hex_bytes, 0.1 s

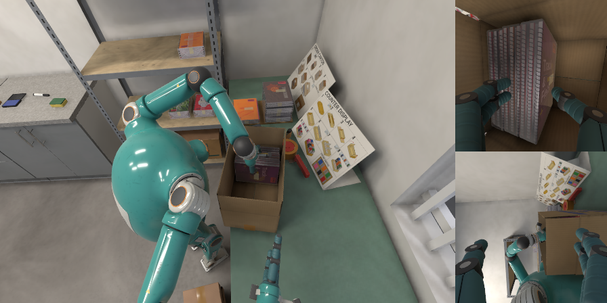R 76 674 189, 27 0 96, 0 100 0, 126, tips 0 -75 146, 12 74 146, -12 74 147. L 57 831 608, 23 90 37, -17 42 -89, 60, tips 0 39 146, 12 -38 147, -12 -38 147. Base. Camera 1015, -7 78 63, 100 9 0

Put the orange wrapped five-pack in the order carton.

8008008008008008000098008008008008008008008008008327A26D27FF7E278F2818008708028007938038007B780E800800800
